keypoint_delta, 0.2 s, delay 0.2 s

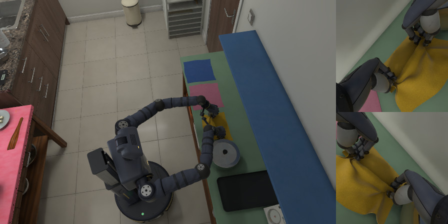R 284 1582 718, 1 100 0, 92 -1 39, 0, tips 18 40 123, 19 56 126, 8 50 126, -12 47 122, -28 49 109. L 260 1583 869, 1 100 0, -99 1 16, 0, tips 15 -44 121, 21 -50 125, 3 -43 124, -13 -47 122, -28 -49 109. Base. Camera 2378, -5 86 50, 100 6 0

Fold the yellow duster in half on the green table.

R499487501500501499500501499t500525489i500482493m498489494r500500500l500500500 L501486500499500501499500501t503480491i498518492m501505497r500500500l500500500 B500500500
